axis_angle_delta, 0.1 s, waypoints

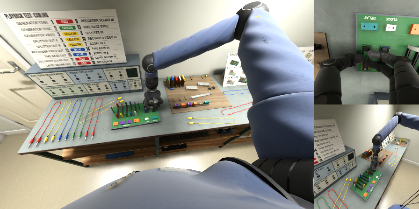R 617 -41 64, 0 0 -100, -6 100 0, 6, tips 0 -16 159, 15 12 161, -15 12 161. Base. Head -7 52. Camera 132 -14 712, 61 -7 -79, -12 -99 0

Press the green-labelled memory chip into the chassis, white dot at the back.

position: 0.0 0.0 0.1; rotation: -0.05 0.12 0.99 0.6; gripper: 0.0; thumb: 0.0 1.4 -0.9; index: 0.0 -1.0 -0.5; middle: 0.0 -1.0 -0.5
base: 0.0 0.0 0.0
head: 0.0 -0.2
